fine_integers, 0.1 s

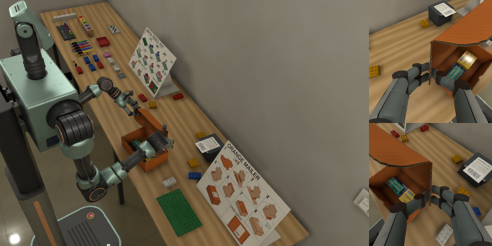R 511 -140 933, 50 45 -74, 70 -72 3, 0, tips 0 -7 144, 12 7 146, -12 5 146. L 511 123 933, 50 -45 -74, -69 -72 -4, 0, tips 0 7 144, 12 -7 146, -12 -7 145. Base. Camera -148 -1055 2158, 47 55 -69, 80 -60 6
51130,-13999,93348,-25196,-10441,-9861,0,0,-715,14398,1151,746,14637,-1152,546,14584,51052,12286,93332,25211,-10406,9928,0,0,677,14388,1151,-686,14639,-1152,-655,14515,0,0,0

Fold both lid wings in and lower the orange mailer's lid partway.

50553,-13296,93066,-24651,-8711,-11366,0,0,1185,13398,1151,-1054,13737,-1151,-1154,13784,50488,11573,93146,24756,-8576,11393,0,0,-1123,13488,1152,1214,13739,-1152,745,13915,6,-16,2
